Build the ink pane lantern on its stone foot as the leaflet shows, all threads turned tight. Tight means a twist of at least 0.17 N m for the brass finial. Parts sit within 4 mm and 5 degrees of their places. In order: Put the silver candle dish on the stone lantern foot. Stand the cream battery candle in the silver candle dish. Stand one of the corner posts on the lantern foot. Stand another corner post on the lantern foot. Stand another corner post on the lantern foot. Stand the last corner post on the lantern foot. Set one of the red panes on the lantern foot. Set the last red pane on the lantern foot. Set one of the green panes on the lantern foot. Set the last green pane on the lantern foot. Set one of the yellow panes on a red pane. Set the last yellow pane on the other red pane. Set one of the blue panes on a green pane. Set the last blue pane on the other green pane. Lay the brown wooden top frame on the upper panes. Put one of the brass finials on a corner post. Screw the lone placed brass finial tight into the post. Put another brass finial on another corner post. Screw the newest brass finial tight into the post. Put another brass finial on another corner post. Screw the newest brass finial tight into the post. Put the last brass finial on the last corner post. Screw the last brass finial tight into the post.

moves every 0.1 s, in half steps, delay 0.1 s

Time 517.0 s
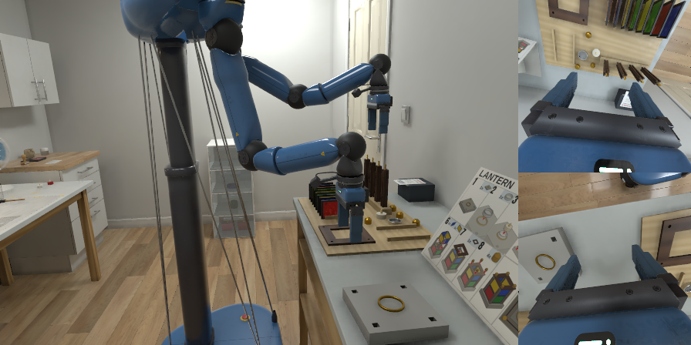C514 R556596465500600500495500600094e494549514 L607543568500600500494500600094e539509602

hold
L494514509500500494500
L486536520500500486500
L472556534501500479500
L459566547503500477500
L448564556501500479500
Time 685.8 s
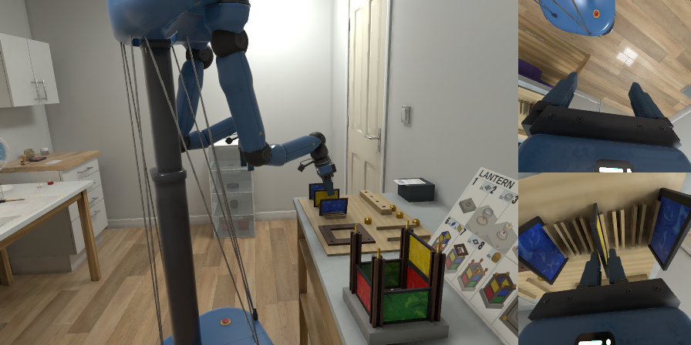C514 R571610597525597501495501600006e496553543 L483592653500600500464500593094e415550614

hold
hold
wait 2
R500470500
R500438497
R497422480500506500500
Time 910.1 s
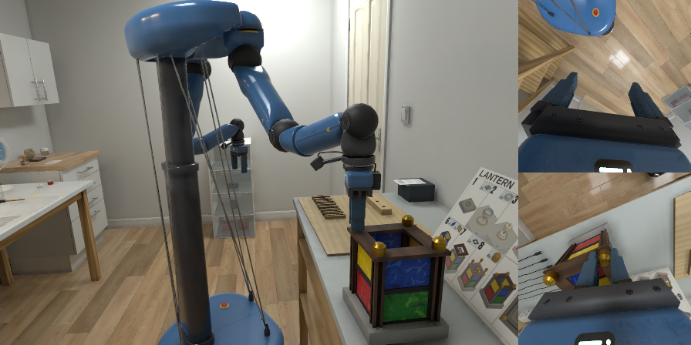C514 R552577432500600500536500593024e519534503 L471604690500600500449500586094e411562640

R500500500500608500500
R500500500500608500500
R500500500500608500500
R501500501500608500500
R501500501500606500500
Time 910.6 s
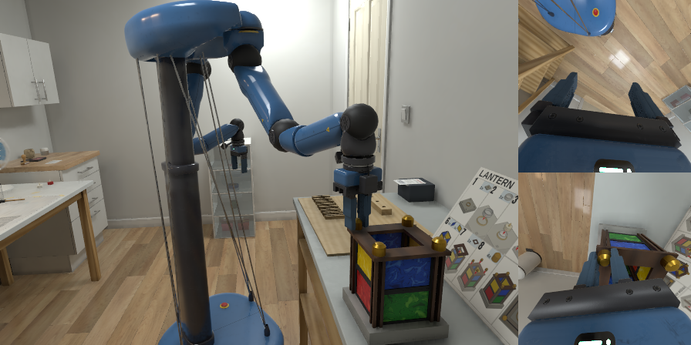C514 R552577432500600500599500517024e519534503 L471604690500600500449500586094e411562640

R500500500500606500500
R499500501500608500500
R499500501500608500500
R500500500500606500500
R500500500500606500500
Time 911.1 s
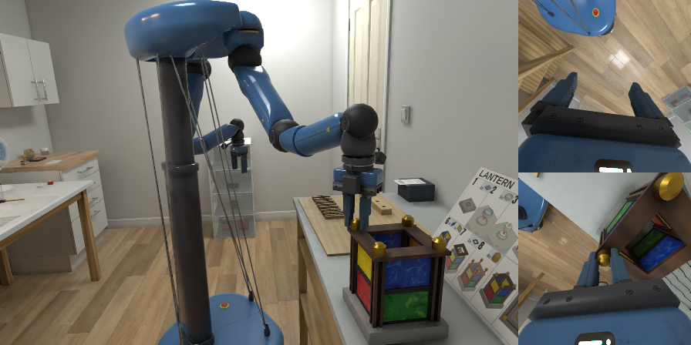C514 R552577432500600500566500425024e519534503 L471604690500600500449500586094e411562640

R501500501500608500500
R501500501500608500500
R500500500500608500500
R500500500500608500500
R500500500500608500500
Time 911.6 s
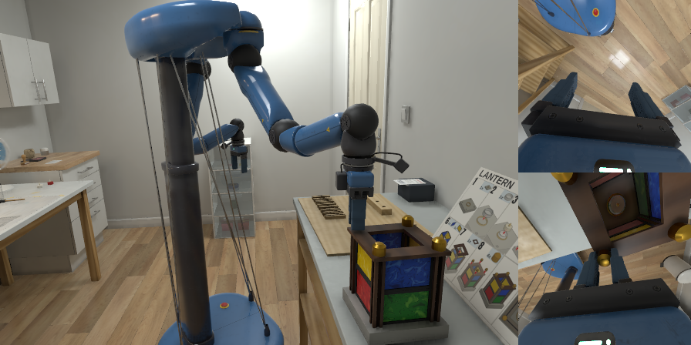C514 R552577432500600500469500405024e519534503 L471604690500600500449500586094e411562640

R500500500500598500510
R500500500500558500509
R500500500500516500500
R500500500500496500500
R500500500500482500500
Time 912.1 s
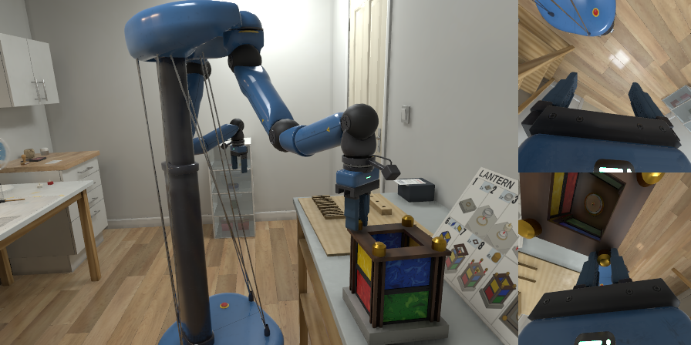C514 R552577432499600500424500435033e519534503 L471604690500600500449500586094e411562640

R500500500501448499500
R500498500501412499500
R499498501500398500500
R499500501500396500500
R500500500500394500500
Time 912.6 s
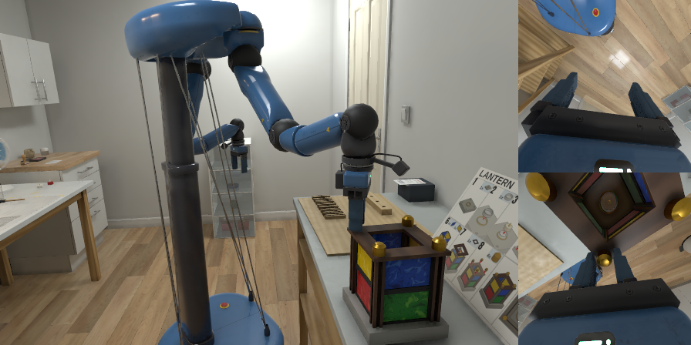C514 R551577432500600500481500402033e519534503 L471603690500600500449500586094e411562640

R500498500500394500500
R500500500500394500500
R500500500500394500500
R500500500501394499500
R500498500501394499500
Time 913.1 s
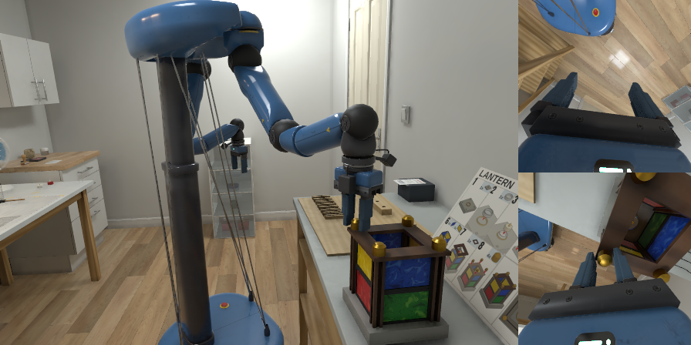C514 R552577432500600500574500432033e519534503 L471604690500600500449500586094e411562640

R500498500500396500500
R500500500500396500500
R500500500500394500500
R500500500500394500500
R499500501500394500500
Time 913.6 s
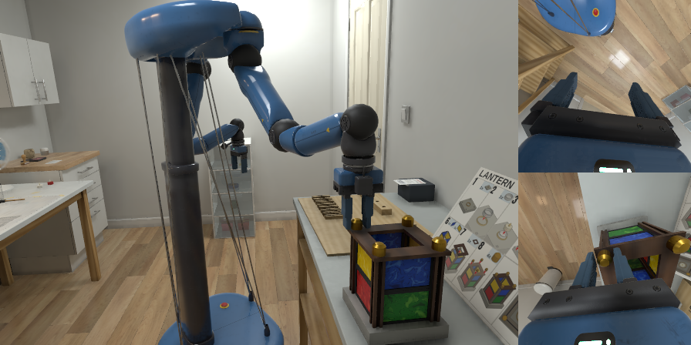C514 R552577432500600500596500527033e519534503 L471604690500600500449500586094e411562640

R499500501500394500500
R500498500500396500500
R500498500500396500500
R500500500500394500500
R500500500500394500500
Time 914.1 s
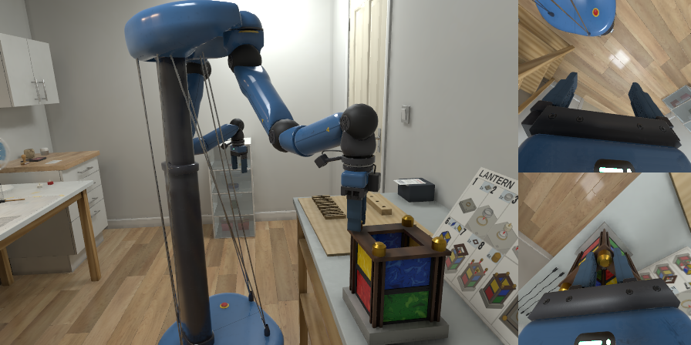C514 R552577432500600500529500596033e519534503 L471604690500600500449500586094e411562640

R500500500500394500500
R500498500500394500500
R500498500500394500500
R500500500500396500500
R500500500500396500500
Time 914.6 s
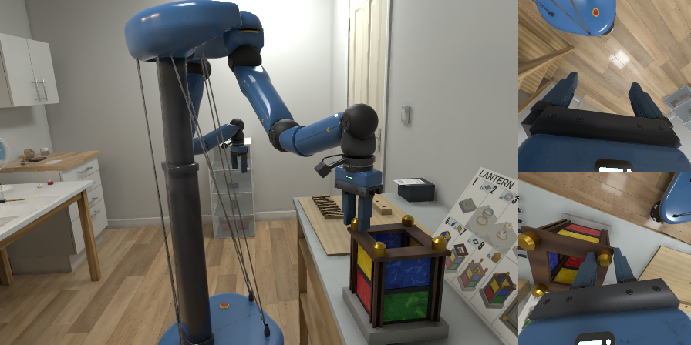C514 R552577432500600500434500575033e519534503 L471604690500600500449500586094e411562640

R500500500500394500467
R500500500500394500500
R500500500500400500500
R499498501500438500500
R499498501500476500500
